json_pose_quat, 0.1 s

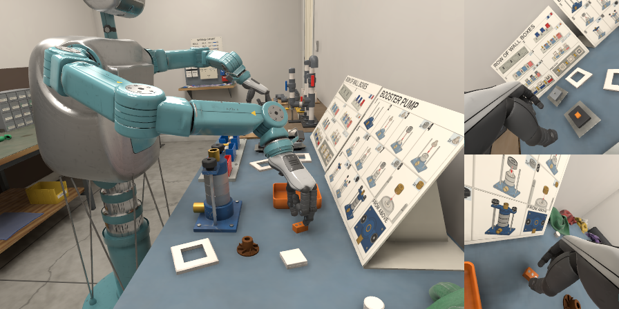R 629 -360 38, 0 0 -100, 49 -87 0, 15, tips 15 26 124, 15 68 125, 6 44 74. L 521 261 153, 0 0 -100, -100 -1 0, 32, tips 15 -14 124, 15 -79 125, 6 -43 74. Base. Camera 580 -957 382, -14 94 -31, 99 13 -7
{"right": {"position": [0.629, -0.360, 0.038], "rotation": [0.001, -0.968, -0.252, 0.001], "gripper": 0.015, "thumb": [0.015, 0.026, 0.124], "index": [0.015, 0.068, 0.125], "middle": [0.006, 0.044, 0.074]}, "left": {"position": [0.521, 0.261, 0.153], "rotation": [0.000, 0.709, -0.705, 0.001], "gripper": 0.032, "thumb": [0.015, -0.014, 0.124], "index": [0.015, -0.079, 0.125], "middle": [0.006, -0.043, 0.074]}, "base": [0.000, 0.000, 0.000]}

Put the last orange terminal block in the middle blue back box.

{"right": {"position": [0.629, -0.360, 0.027], "gripper": 0.016, "thumb": [0.015, 0.025, 0.124]}, "left": {"thumb": [0.015, -0.013, 0.124]}}
